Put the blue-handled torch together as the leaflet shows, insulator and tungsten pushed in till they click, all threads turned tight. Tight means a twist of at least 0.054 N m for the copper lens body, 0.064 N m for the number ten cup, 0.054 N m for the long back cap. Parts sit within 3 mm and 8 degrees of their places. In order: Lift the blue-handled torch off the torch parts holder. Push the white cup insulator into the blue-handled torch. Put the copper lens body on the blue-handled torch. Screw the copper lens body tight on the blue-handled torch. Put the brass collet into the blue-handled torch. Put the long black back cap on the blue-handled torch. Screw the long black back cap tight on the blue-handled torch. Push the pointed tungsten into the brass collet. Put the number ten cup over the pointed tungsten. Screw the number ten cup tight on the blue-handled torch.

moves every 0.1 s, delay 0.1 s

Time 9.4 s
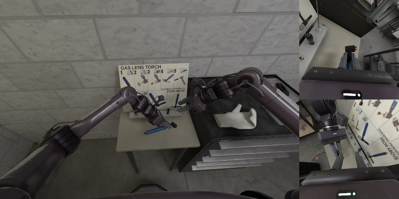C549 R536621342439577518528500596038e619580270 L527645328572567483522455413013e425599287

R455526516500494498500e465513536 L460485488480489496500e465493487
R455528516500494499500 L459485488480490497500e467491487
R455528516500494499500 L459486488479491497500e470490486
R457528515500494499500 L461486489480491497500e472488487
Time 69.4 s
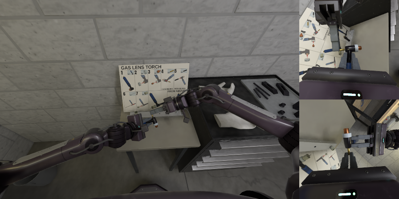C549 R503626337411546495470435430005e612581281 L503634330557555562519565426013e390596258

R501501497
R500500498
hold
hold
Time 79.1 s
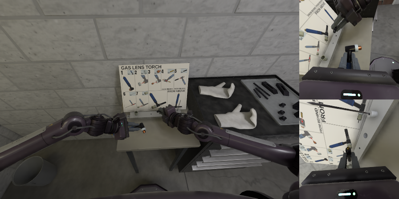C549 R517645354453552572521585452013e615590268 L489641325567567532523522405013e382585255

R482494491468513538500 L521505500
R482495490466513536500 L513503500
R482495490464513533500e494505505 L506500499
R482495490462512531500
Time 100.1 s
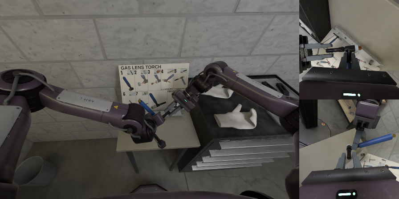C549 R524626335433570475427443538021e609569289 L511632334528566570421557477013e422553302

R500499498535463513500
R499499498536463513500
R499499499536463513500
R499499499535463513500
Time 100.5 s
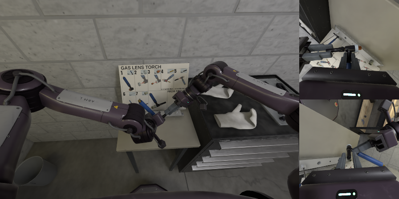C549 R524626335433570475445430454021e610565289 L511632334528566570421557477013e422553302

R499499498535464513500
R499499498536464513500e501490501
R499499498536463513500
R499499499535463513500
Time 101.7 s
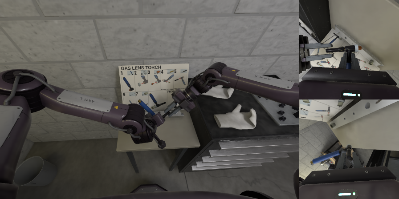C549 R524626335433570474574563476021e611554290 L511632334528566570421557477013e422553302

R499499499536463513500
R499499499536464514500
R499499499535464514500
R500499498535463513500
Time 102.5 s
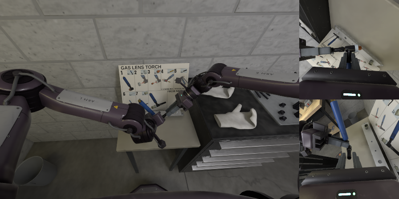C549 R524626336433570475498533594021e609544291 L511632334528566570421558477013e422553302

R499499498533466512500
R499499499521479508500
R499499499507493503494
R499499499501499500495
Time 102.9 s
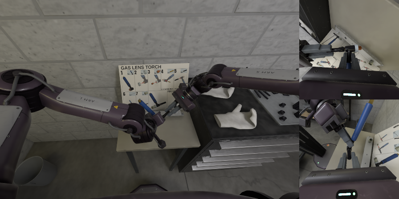C549 R524626335433570475458493591014e608541291 L511632334528566570421557477013e422553302

R499499499500500500495
hold
R499499499500500500495
R499499499500500499504
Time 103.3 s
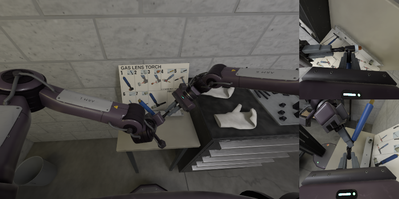C549 R524626335433570475458493590013e608541291 L511632334528566570421557477013e422553302

hold
hold
R499499498485516495500
R499499498470532489500
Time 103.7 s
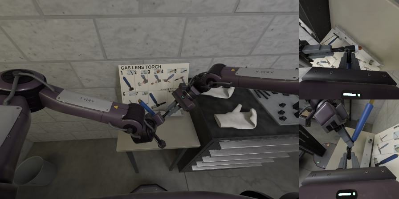C549 R524626336433570474461496592013e608540291 L511632334528566570422558477013e422553302

R500499499465537487500
R500499499465536487500
R499499499465536487500
R499499498465537487500
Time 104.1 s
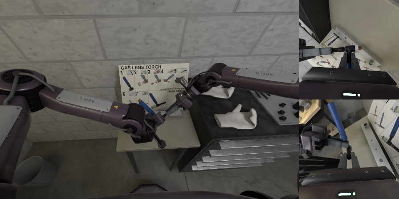C549 R524626336433570474517548586013e609545291 L511631334528566570421557477013e422553302

R499499498465537487500
R499499498465537487500
R499499499465536487500e498506503
R499499499465536487500
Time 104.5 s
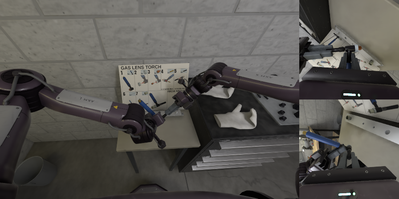C549 R524626335433570475560571537013e611551290 L511631334528566570421558478013e422553302

R499499499465537486500
R499499498464537487500
R499499498465537487500
R499499498465536487500
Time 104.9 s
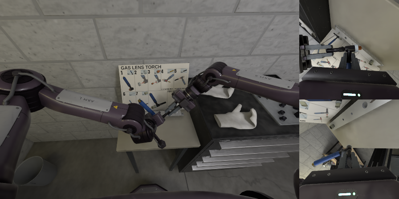C549 R524626335433570475571552453013e611554290 L511631334528566570421558477013e422553302

R499498498465536487500
R499498499464537487500
R499499499464537487500
R499499499465537487500
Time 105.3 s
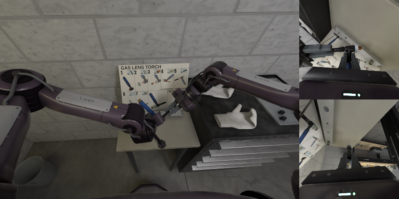C549 R524626336433570475536500407013e611559290 L511631334528566570422558477013e422553302

R499498499465537487500e498504502
R499498498465537487500
R499498499465536487500
R499499499465537487500
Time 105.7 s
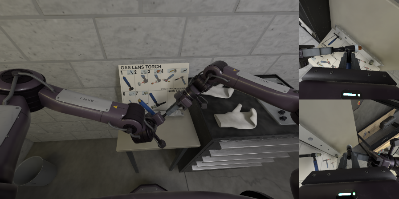C549 R524625335433570475478449417013e611561290 L511631334528565570422558477013e422553302

R499499499465537487500
R499499499465537487500
R499498499465537487500
R499499499465537487510
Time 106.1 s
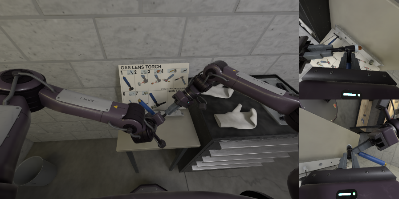C549 R524625335433570475434429477013e610565290 L511631334528566570422558477013e422553302

R499499499465537487509
R499499499468534488500e497504501
R500499499480521493500
hold
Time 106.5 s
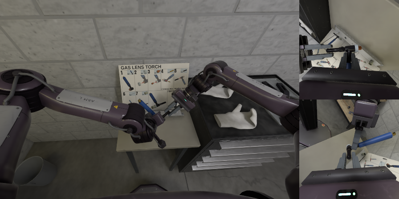C549 R524626336433570475428448546022e609569289 L511632334528566570421557477013e422553302

R499499498499501500500
hold
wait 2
R499500498515485505500
R499500498530469511500
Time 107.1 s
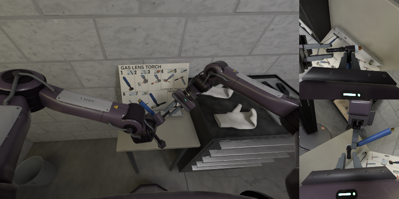C549 R524625336433569475429449549022e609569289 L511631334528566570421557477013e422553302

R499499499535464513500
R499498499536463513500
R499499499536463513500
R499499498535463513500
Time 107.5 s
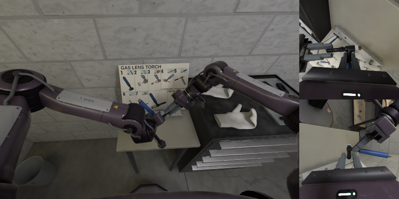C549 R524626336433570475433428481022e610566289 L511631334528566570421557477013e422553302

R499499498535464513500e500488503
R499499499535464513500
R500499499536463513500
R499499499536463513500
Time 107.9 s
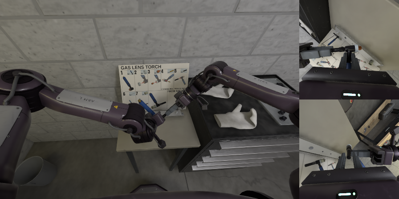C549 R524626335433570474476447419022e610562290 L511631334528566570421557477013e422553302

R499499499535464513500
R499499498535464513500
R499499498536463513500
R499499498536463513500
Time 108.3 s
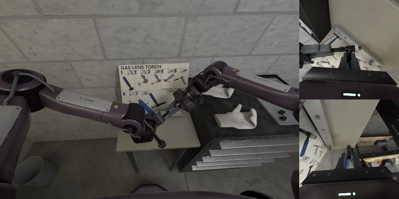C549 R524626336433570474526490404022e611559290 L511631334528566570421557477013e422553302

R499499499535464513500
R499500499535464513500
R499499499535463513500e496489504
R499499499536463513500
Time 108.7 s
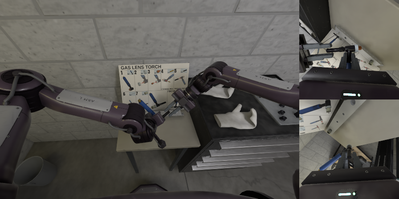C549 R524626336433570475571550449022e611555290 L511631334528566570421557477013e422553302

R499499499536463513500
R499499498535463513500
R499499498535464513500
R499499499535464514500e498488503
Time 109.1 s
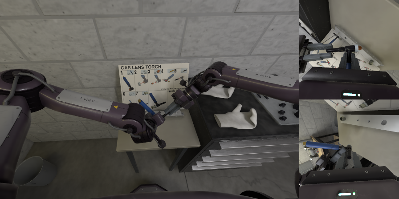C549 R524625335433570474565571525022e610551291 L511631334528566570421557477013e422553302

R499499499535463513500
R499499499535463513500
R499500498535464513500
R499499498536464513494
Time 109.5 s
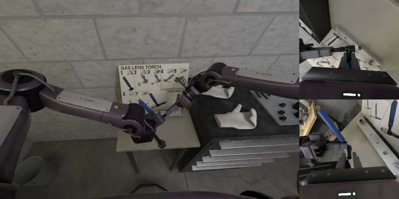C549 R524626336433570474520550584022e609546291 L511632334528566570421557477013e422553302

R499499499536463513500
R499499499532466512500
R499499499520479508500
hold
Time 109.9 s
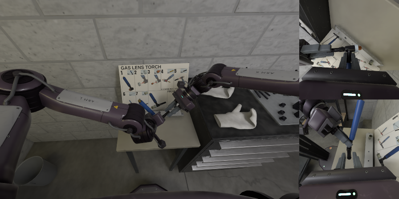C549 R524626336433570475464500593021e608542291 L511632334528566570421557477013e422553302

R500499498501499500494
hold
R499499499500500500495
hold
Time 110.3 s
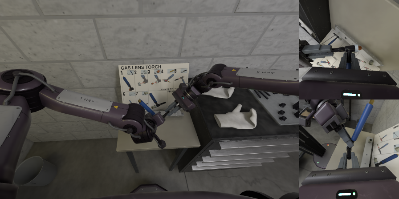C549 R524626335433570475458493591013e609541291 L511632334528566570421558477013e422553302

hold
hold
R500499498485515494500
R500499498470531488500
R499500499465536487500
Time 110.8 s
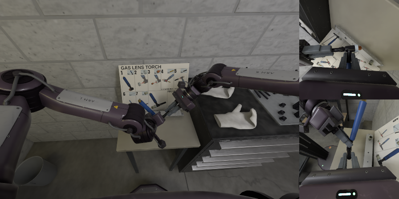C549 R524626335433570474473510596013e609542291 L511631334528566570422558477013e422553302

R499500499465537487500
R500499498465537486500
R499499498465536487500e499506502
R499499498465537487500
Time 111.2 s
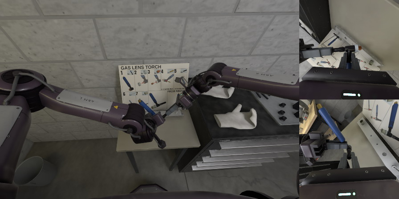C549 R524626335433570475531557576013e610547291 L511632334528566570421558477013e422553302

R499499499465537487500
R499499498465536487500
R499499499465536487500
R499499498465537487500
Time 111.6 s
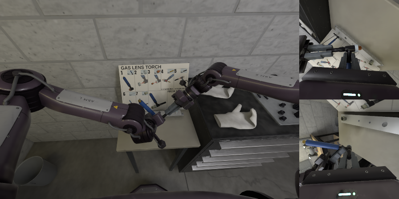C549 R524626336433570475567571519013e610551290 L511631334528566570421557478013e422553302

R499499498465537487500
R499498498464537487500
R499498499464537487500
R498499499465536487500
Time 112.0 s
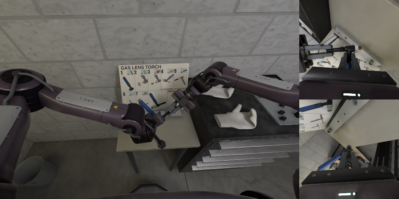C549 R524626336433570475566541437013e611556290 L511631334528566570421558478013e422553302

R498499499465536487500
R499498498465537487500e498507500
R499498498465537487500
R499499498465537487500
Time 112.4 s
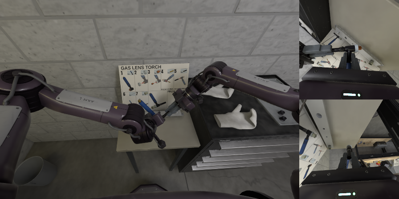C549 R524626335433570475522486403013e610560290 L511632334528565570422558478013e422553302

R499499499465537487500
R499498499465537487500
R499499499465537487500
R499499499465537487500e497505503
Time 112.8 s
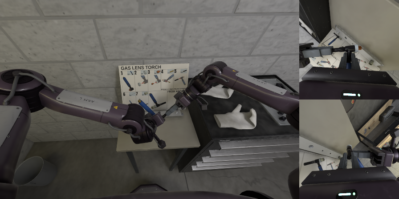C549 R524626335433570474464440428013e610564290 L511632334528566570422558477013e422553302

R499499499465537487500
R499498499465537487504
R499499499465537487500
R499499498464537487500
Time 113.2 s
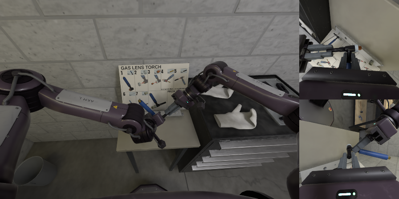C549 R524626336433570475429430496014e610567289 L511632334528566570422558477013e422553302

R499499498467535488500
R499498499479522492500
hold
R499499499
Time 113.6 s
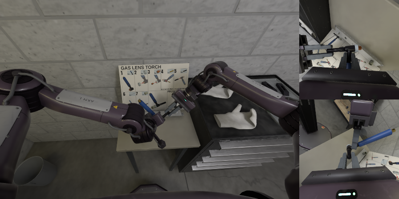C549 R524626335433570475429450549014e609570289 L511632334528566570422558477013e422553302

hold
hold
hold
R499499499500500500511
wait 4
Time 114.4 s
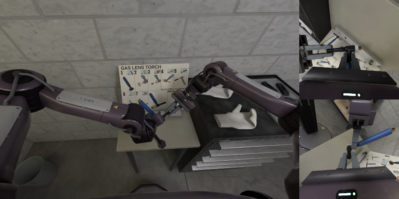C549 R524626336433570474429450549014e609570289 L511632334528566570422558477013e422553302

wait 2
R499499498
R500498498
R501497499
R505493501e501491501
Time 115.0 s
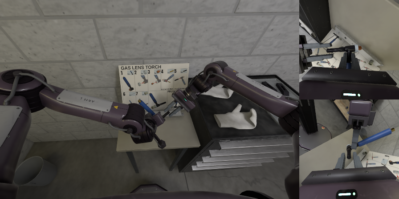C549 R524626336433570475429450549025e609570289 L511632334528566570421557477013e422553302

R511488503e503485501
R514485505504499500494e505485499 L499499498499499498500e500495500
R516487507510496501500 L498499498497498495500e499487500
R515492508517492501500 L497501497492494489500
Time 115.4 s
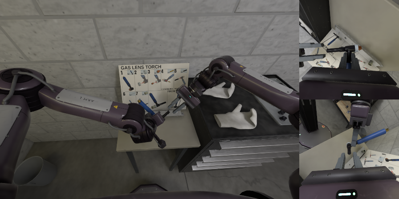C549 R529620338433571477428447546025e611564288 L511631334528566569423559476013e422553302

R513498510524490500500 L494503495484489481500
R511501511529488499500e512493486 L492504493477485475500e463510484
R510502510530487498500e512493485 L491504492473482471500e461513480
R511502510529486497500 L491504491470479471500e464518478
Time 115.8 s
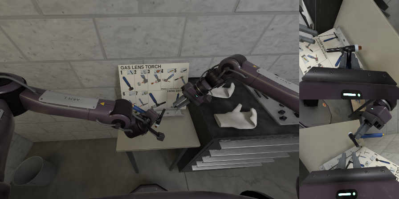C549 R535620343436576494424436511019e616562283 L509633332538573556450568446013e412553298

R513503510529486495500 L491505491467478473500e468524477
R513502511529486494500 L491505492466477475500e475520479
R512502511528486492500 L491505492465477478500
R512502510528485491500 L491504492463477481500
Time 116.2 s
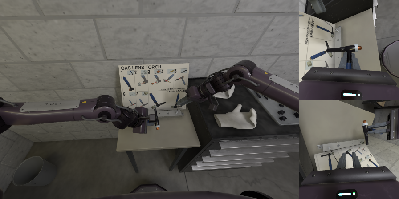C549 R541622348441579515421447467019e622560275 L505636329553578534500540408013e398562288

R512502510527485489500 L490503491461477484500
R511503510526486488500 L490503491460478487500
R509503510524487488500 L490503491460478490500
R507503509520490489500 L490503492460479493500
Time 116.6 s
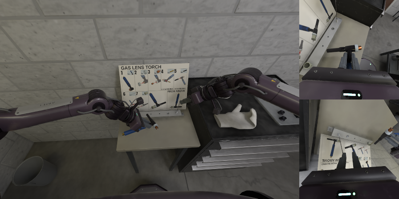C549 R546623353449578535427481435019e625559269 L501638325564576507536478409013e394567283

R503505507513493492500 L490503492461480496500
R499506505507496495500 L492502493467484498500
R497504503 L495501495477489499500
R498502501 L497500496487494500500
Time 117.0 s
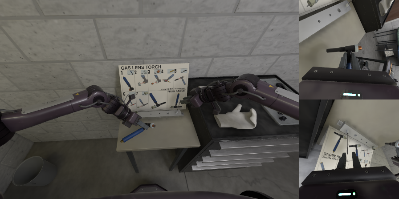C549 R547626357453577544432500427019e626560268 L498639323570570486554436446013e394571283

L499499497495498500500
R499499498
L499499499
R499499499
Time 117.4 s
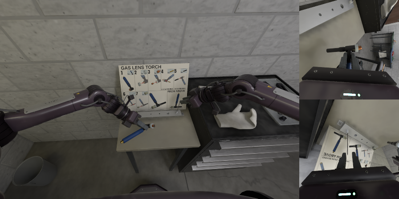C549 R547626357453577544432500427019e626560268 L498639322570569483556432453013e395572283

hold
hold
hold
R498502501500500501500
R497506505499500502500
